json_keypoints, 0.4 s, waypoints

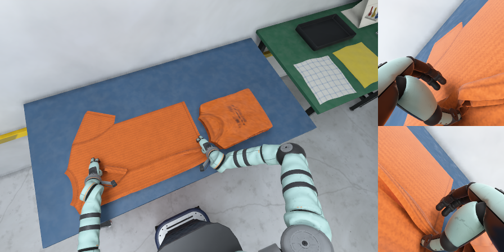R 485 -236 828, 24 0 -97, 97 -1 24, 44, tips 12 11 104, 18 67 105, 3 67 105. L 577 266 829, 25 0 -97, -97 0 -25, 44, tips 12 -11 104, 18 -67 105, 3 -68 105. Base. Camera 234 8 1821, 35 -22 -91, -40 -91 6
{"right": {"points": [456.6, -235.5, 944.1, 454.6, -235.6, 819.9, 516.3, -236.2, 835.2], "thumb": [12.3, 11.1, 104.4], "index": [17.9, 67.0, 105.0], "middle": [3.3, 67.5, 105.4]}, "left": {"points": [546.6, 265.9, 944.7, 546.2, 265.9, 820.5, 607.9, 265.8, 836.7], "thumb": [12.3, -11.0, 104.5], "index": [18.0, -67.0, 105.2], "middle": [3.4, -67.7, 105.3]}, "base": [0.0, 0.0, 0.000]}

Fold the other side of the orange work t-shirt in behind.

{"right": {"points": [535.8, -236.1, 954.1, 535.0, -236.1, 829.9, 596.6, -236.7, 845.8], "thumb": [12.5, 10.9, 104.4], "index": [17.9, 67.2, 105.0]}, "left": {"points": [615.0, 264.5, 952.4, 638.8, 264.2, 830.5, 696.0, 264.3, 858.3], "thumb": [12.5, -10.8, 104.5], "index": [18.0, -67.2, 105.2], "middle": [3.4, -67.4, 105.2]}}
